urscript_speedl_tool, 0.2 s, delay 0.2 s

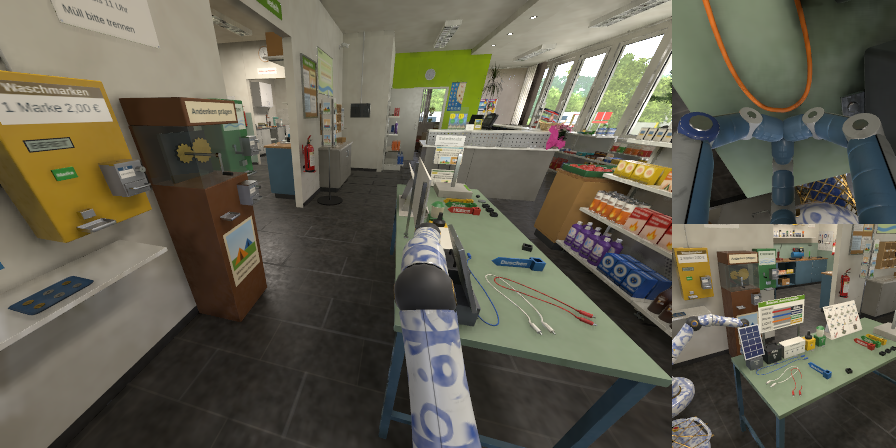R 291 572 579, 9 100 1, 50 -3 -86, 0, tips 0 -8 132, 5 3 133, -6 2 132. Base. Camera 1358, 0 45 90, 100 0 0

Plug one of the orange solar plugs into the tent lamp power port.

speedl(in_tool([-0.001, -0.015, 0.032, 0.05, -0.14, 0.32]), a=5)
rq_move(215)
set_thumb([0.000, 0.000, 0.000])
set_index([0.007, 0.005, 0.000])
set_middle([-0.008, 0.005, 0.002])
set_base([0.000, 0.000, 0.00])
